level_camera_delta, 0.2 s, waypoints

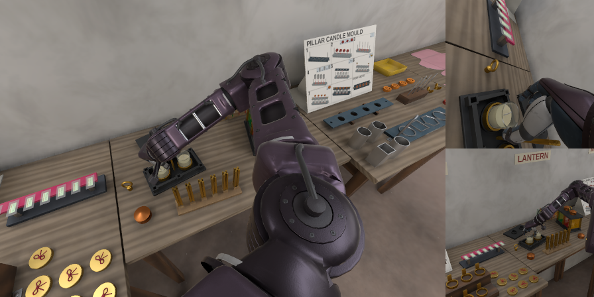R -208 510 367, 10 97 24, -91 -1 41, 38, tips 13 5 104, 12 74 106, 5 37 62, -8 34 53, -19 34 48. Base. Head -56 50. Camera 586, 0 76 64, 100 0 0

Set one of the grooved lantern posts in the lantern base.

R500480499501500499501t500499500i500500500m500500500r500500502l500500500 B500500500 E502500
